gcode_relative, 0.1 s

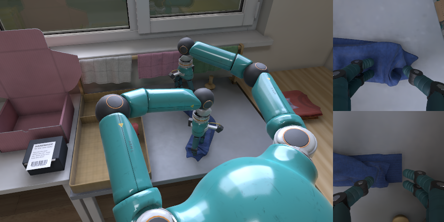R 648 -238 69, 0 -2 -100, 100 3 0, 51, tips 0 -35 146, 12 34 147, -12 34 147. L 378 -112 23, 0 0 -100, -62 78 0, 51, tips 0 34 145, 12 -34 146, -12 -33 146. Base. Camera -66 301 721, 64 -39 -65, -52 -85 0

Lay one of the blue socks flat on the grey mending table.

T1 G91 G1 X0.0 Y0.0 Z0.0 A0.0 B0.0 C0.0 S52.0
T2 G91 G1 X0.0 Y0.0 Z-1.2 A0.0 B0.0 C0.0 S51.6
